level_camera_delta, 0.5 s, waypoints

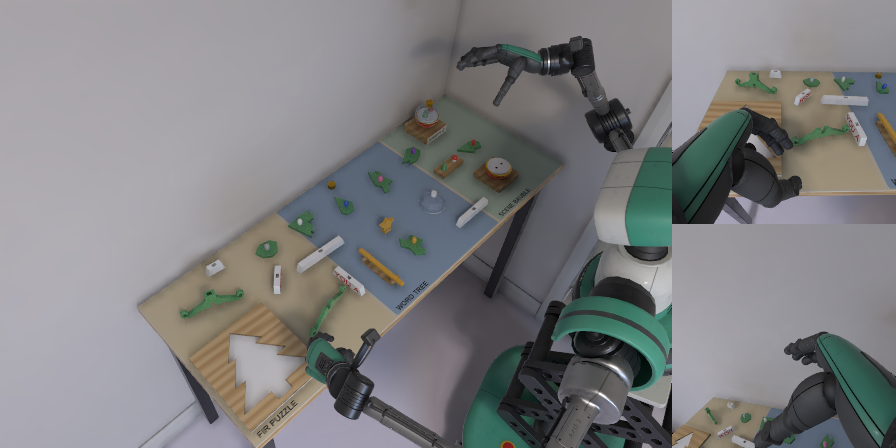R 324 754 1017, -75 51 -42, -63 -36 69, 96, tips 15 -12 123, 21 106 124, 4 106 125, -13 107 122, -28 104 102. L 7 1082 532, 30 80 52, 87 0 -50, 34, tips 15 -22 124, 23 -71 126, 7 -71 125, -10 -40 66, -21 -40 59. Base. Camera 1235, 0 78 63, 100 0 0

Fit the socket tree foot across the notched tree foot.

R499499498500500500500 L499501498500500500500t500500500i500500500m500500500r500500500l500500499 B510583445
